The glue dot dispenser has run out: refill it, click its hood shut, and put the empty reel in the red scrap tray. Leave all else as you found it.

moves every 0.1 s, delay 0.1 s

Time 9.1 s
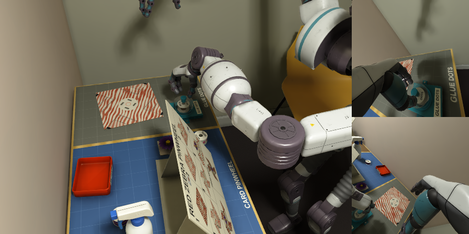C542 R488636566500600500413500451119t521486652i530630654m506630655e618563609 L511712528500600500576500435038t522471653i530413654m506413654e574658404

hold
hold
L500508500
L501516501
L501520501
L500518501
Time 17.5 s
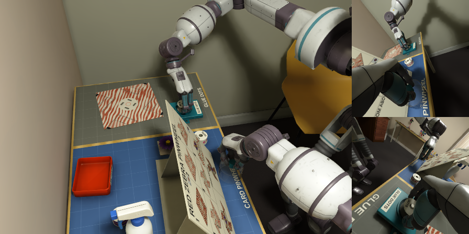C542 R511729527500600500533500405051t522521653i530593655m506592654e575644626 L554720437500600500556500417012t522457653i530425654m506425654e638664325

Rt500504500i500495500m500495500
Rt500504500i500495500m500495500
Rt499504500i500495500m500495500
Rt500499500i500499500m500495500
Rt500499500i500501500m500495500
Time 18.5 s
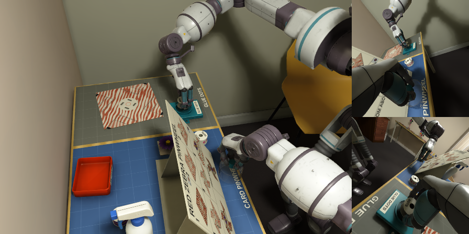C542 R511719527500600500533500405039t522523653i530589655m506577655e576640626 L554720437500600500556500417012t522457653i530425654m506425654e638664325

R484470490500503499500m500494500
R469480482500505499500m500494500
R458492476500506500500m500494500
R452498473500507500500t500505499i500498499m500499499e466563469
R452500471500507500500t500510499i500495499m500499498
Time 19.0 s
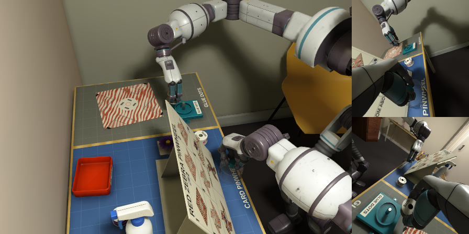C542 R494711518501600500524499403037t522523653i530588655m506571655e565663618 L554720437500600500556500417012t522457653i530425654m506425654e638664325

R453499470501507501500t500514498i500493499m500498498
R454501470501507501500t500513498i500493499m500496498
R454501469500507501500t501510498i500493499m500496499
R455502466500507501500i500493499m500496499
R457503463501507501500i500493499
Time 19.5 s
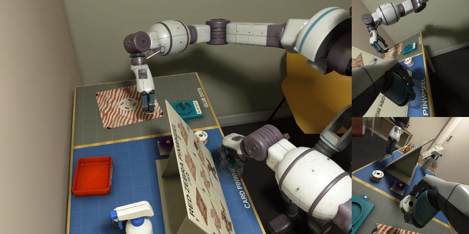C542 R470711501502600499512499401025t521531652i530584654m506569653e547681594 L554720437500600500556500417012t522457653i530425654m506425654e638664325

R461504460501507502500t501509499i500493499
R464504458500507502500
R467504456500507502500
R470505454501507502500
R472507452501507501500
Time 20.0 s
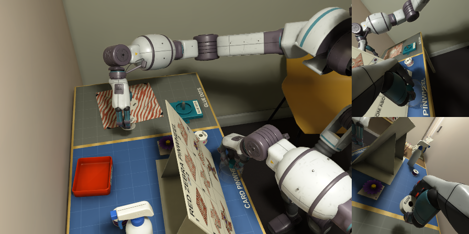C542 R451713478501600500499500400025t521531653i530584654m506568653e534685568 L554720437500600500556500417012t522457653i530425654m506425654e638664325

R473507451500507501500
R473506451500507502500
R473506452500507502500
R473506452500507502500
R474507453500507502500
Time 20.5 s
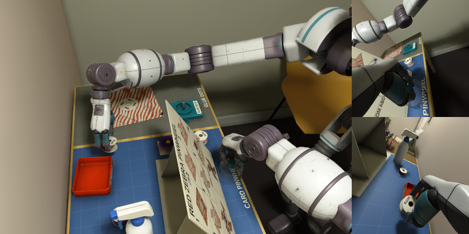C542 R437716451502600500486500401025t521531653i530584654m506568653e525682541 L554720437500600500556500417012t522457653i530425654m506425654e638664325

R477506459500506502500
R481505466500505502500
R486503476500504502500
R491502485
R495501493500501501500
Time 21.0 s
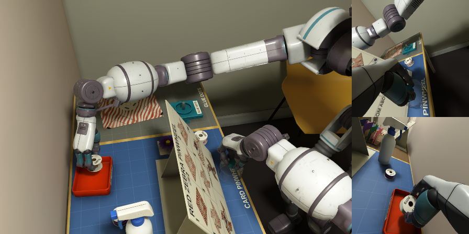C542 R428718434501600500478500402025t521531653i530584654m506568653e523677521 L554720437500600500556500417012t522457653i530425654m506425654e638664325

R498501498500501501500t502508498m500499500
Rt501507499i499495499m500500501
hold
Rm500499500
Lt504482494
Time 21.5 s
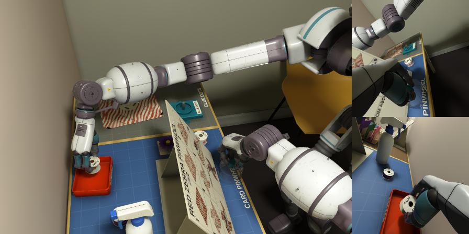C542 R428718434500600500477500403026t522530653i530584654m506569654e523677521 L554720437500600500556500417012t522457653i530425654m506425654e638664325

hold
hold
R502508500
R503516500
R502524500
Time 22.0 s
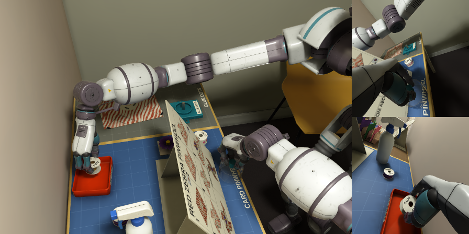C542 R428722434500600500477500403026t522530653i530584654m506569654e523679522 L554720437500600500556500417012t523457653i530425654m506426654e638664325

R501526499
R501526499
R501520500
R501513500
R500509500
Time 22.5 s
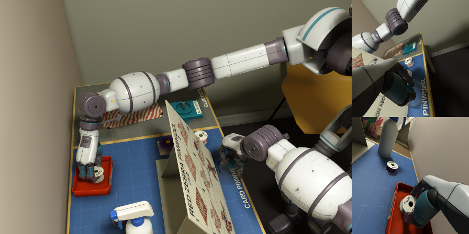C542 R429734434500600500477500403024t522531653i529583654m506568654e525684521 L554720437500600500556500417012t523457653i530425654m506426654e638664325

R500504500t501508499i500494499m500496499
Rt501506499 Lt501482494
Rt501507498i500494499
hold
Rt500506499i500496500m500499500
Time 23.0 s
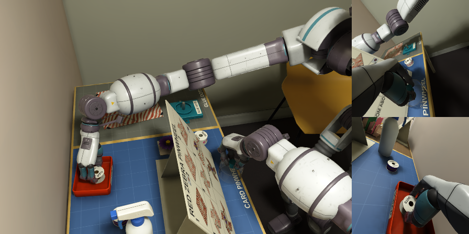C542 R429735434500600500477500403021t522532652i530582654m506566654e525684521 L554720437500600500556500417012t523457653i530425654m506425654e638664325

R500499500t500502500i500499500m500499500
R500498500t500499501i500501500m500501500
hold
Rt501500500i500501500m500502500
R500499500t500500499i500501500
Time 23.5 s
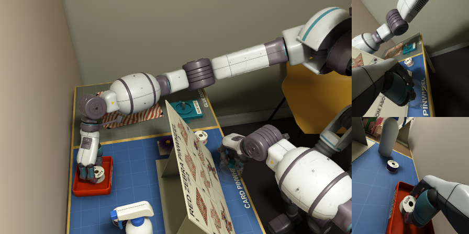C542 R429734434500600500477500403026t522529654i530584654m505567654e525684521 L554720437500600500556500417012t523457653i530425654m506425654e638664325

Rt500498500i500503500m500503500
R500499500t500493500i500508500m500509500
R500499500t500491500i500513500m500514500
Rt500490500i500513500m500514500
R500499500t500490500i500511500m500516500
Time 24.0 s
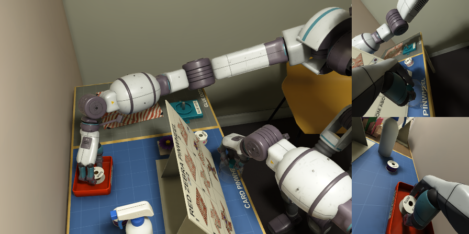C542 R429734434500600500477500403051t522519653i530598654m505583654e525684521 L554720437500600500556500417012t523457653i530425654m506425654e638664325

Rt500491500i500508500m500517500
Rt500495500i500504500m500515500
R500499500t500499500i500501500
Rt500501500i500498500
Rt500502500
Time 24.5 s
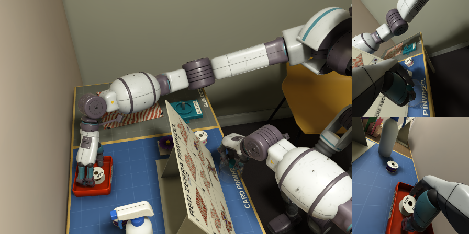C542 R429733434500600500477500403067t522514653i530602654m505600654e525684521 L554720437500600500556500417012t523457653i530425654m506425654e638664325

Rt500502500i500497500
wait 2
R499490498
R499479497
R501469499
R503466504500499500500
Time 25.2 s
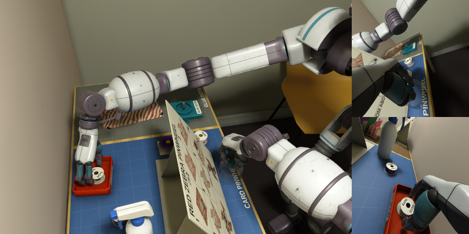C542 R429725433500600500477500403064t522515653i530600654m505600654e524681521 L554720437500600500556500417012t523457653i530425654m506425654e638664325

R508469516500496500500
R515478529500492499500
R521488540500488499500
R524494546500486499500
R526497549500486499500
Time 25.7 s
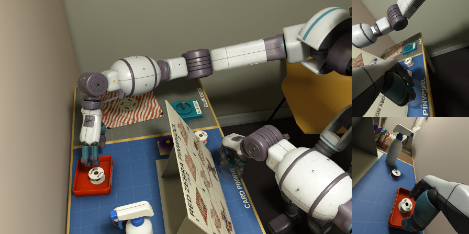C542 R437714450499600500493500400064t522515653i530600654m505600654e525681539 L554720437500600500556500417012t523457653i530425654m506425654e638664325

R526497549500486499500
R526497549500485498500
R526496549500485498500
R527497548500485498500
R529497547500485498500
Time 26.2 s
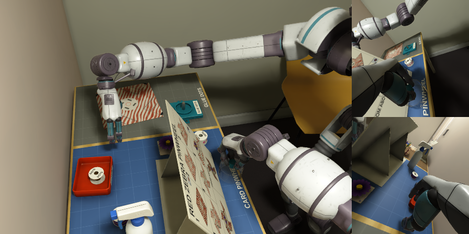C542 R450713474499600500518500402064t522515653i530600654m505600654e531683562 L554720437500600500556500417012t523457653i530425654m506425654e638664325

R533498544500484499500e515502535
R538498539500483499500e517503534
R544498531501484498500
R549499524501485498500
R553501515500485498500
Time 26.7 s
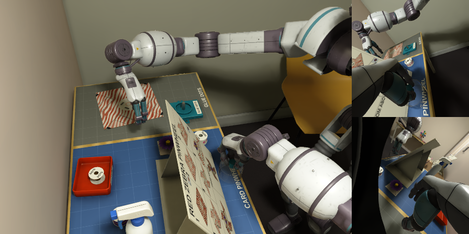C542 R470711494499600500545501411064t522515653i530600654m505600654e541683583 L554720437500600500556500417012t523457653i530425654m506425654e638664325

R554501508500485498500
R555503502500485498500
R555505496500484498500
R554508491500484498500
R552510486500485499500
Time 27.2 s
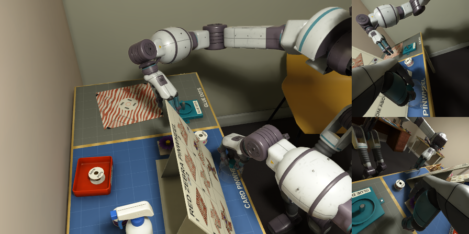C542 R502713496499600500571501429064t522515653i530600654m505600654e549682595 L554720437500600500556500417012t523457653i530425654m506425654e638664325

R550513481500486499500
R547515478500486498500
R539515478500488498500
R530514480500490499500
R521510484499493499500
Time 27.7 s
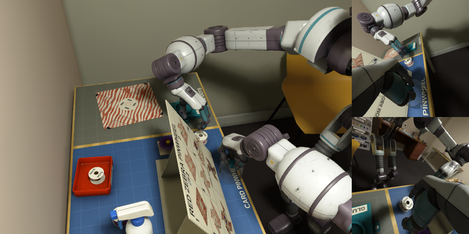C542 R523719487499600501584501446064t522515653i530600654m505600654e549688592 L554720437500600500556500417012t523457653i530425654m506425654e638664325

R513506490499496499500
R507503495500498499500
hold
hold
hold
